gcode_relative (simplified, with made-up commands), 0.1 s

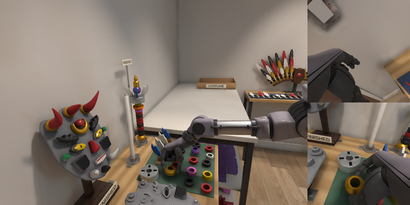R 463 -276 31, 4 42 -91, 97 -22 -6, 25, tips 14 18 124, 23 72 126, 5 44 70, -11 41 62, -27 37 56. L 592 425 282, 0 0 -100, -100 0 0, 96, tips 15 12 123, 26 -105 124, 5 -106 125, -16 -106 122, -40 -102 103. Base. Camera 307 264 500, 35 -89 -30, -94 -34 -6

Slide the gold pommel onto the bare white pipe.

T1 G91 G1 X5.3 Y-0.9 Z22.0 A0.0 B0.0 C-1.3 S10.3
T1 M100 (middle) 0.0 0.0 -1.8
T1 M100 (ring) 0.0 0.0 -1.4
